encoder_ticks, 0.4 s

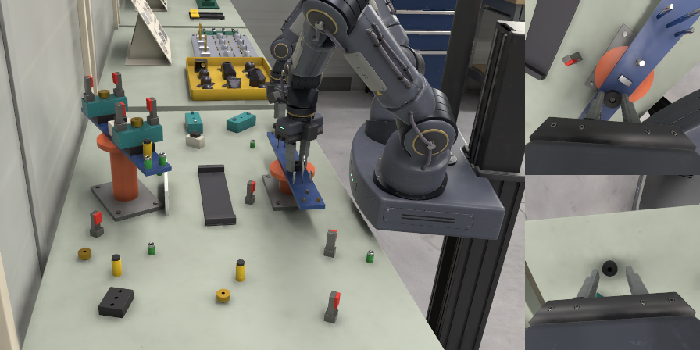R joints 22 30 -7 111 -27 32 -21, 385 -380 891, 0 0 -100, -26 96 0, 49. L joints 5 38 40 128 -57 51 -145, 315 72 950, 0 0 -100, -70 -71 0, 31. Torso joints 576. Base. Camera 305 1297 1536, 7 -89 -45, -99 -10 4
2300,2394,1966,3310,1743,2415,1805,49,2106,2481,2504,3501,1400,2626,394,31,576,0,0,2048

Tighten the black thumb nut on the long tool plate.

2300,2394,1966,3310,1743,2415,1806,49,2110,2480,2503,3500,1400,2626,390,46,576,0,0,2048
